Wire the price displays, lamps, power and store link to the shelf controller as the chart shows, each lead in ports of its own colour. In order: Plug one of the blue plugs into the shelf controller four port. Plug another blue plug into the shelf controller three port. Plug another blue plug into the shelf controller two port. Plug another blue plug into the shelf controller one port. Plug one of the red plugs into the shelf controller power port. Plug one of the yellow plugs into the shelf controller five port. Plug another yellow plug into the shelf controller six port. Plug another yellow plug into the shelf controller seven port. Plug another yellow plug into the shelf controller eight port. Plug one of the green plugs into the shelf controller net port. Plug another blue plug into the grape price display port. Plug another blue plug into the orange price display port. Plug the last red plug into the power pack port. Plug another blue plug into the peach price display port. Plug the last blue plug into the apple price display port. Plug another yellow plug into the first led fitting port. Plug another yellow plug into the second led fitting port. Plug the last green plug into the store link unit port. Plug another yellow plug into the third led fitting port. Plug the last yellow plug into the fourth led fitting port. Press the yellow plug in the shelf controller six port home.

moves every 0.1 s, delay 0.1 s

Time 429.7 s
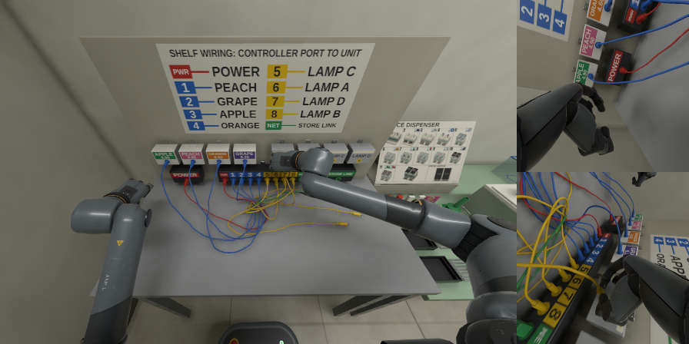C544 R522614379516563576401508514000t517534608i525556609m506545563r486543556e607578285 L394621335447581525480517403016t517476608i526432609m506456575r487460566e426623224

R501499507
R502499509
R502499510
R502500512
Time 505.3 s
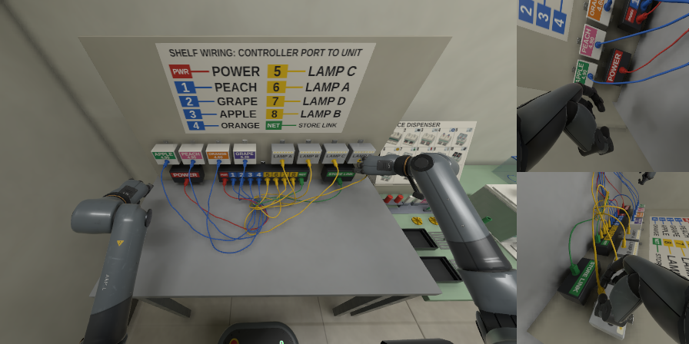C544 R601615375515562577401508513001t518533608i525556609m506546562r486543555e610600252 L394621335447581525480517403016t517476608i526432609m506456575r487460566e427623223

Rm500499501r500500501
hold
hold
hold
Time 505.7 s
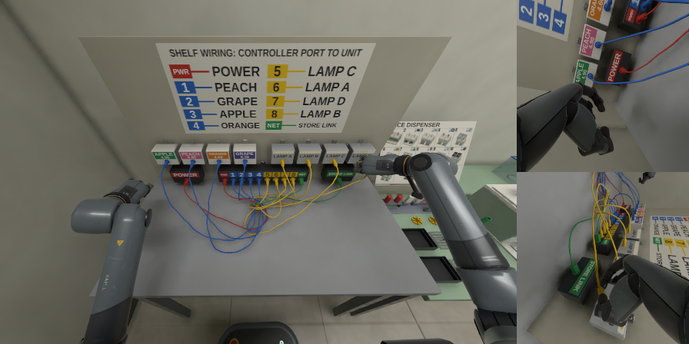C544 R601615376516562577401508514001t518533608i525556609m506545563r486543556e610600253 L394621335447581525480517403016t517476608i526432609m506456575r487460566e427623223

hold
R499499504497499500500
R499498508495499500500
R500498508496499500500t501510495i499489492
R500499506t501509496i499490493
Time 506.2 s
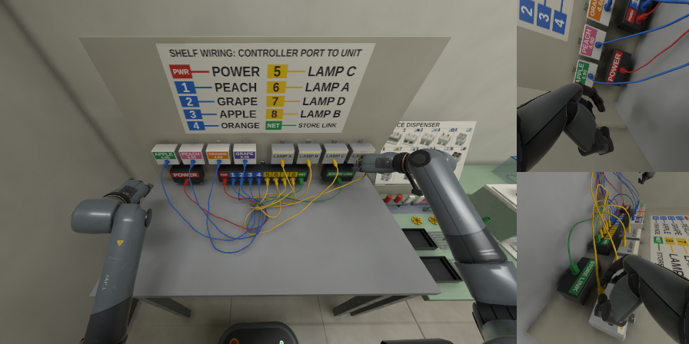C544 R601615378515565575401509512001t518533608i525556609m506545563r486544556e610598256 L394621335447581525480517403016t517476608i526432609m506456575r487460566e426623223

R500500504
R500499504
R500499505
R500500505t502510496i499489492
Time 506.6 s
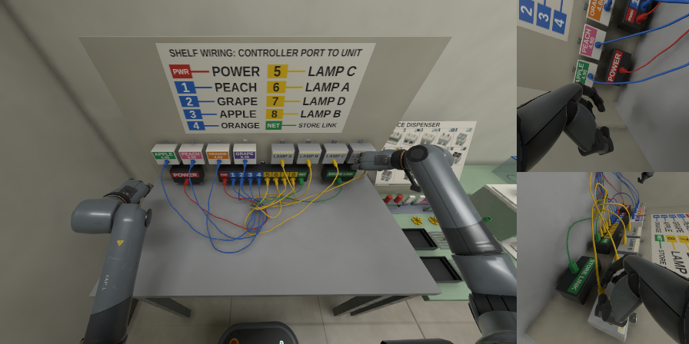C544 R601615380515566574401509512001t517533608i525556609m506545563r486544556e610597259 L394621335447581525480517403016t517476608i526432609m506456575r487460566e426623223

R500500504t502512495i499487491
Rt502514493i499486490
Rt503517492i499484489
R500500503t503519491i499483488
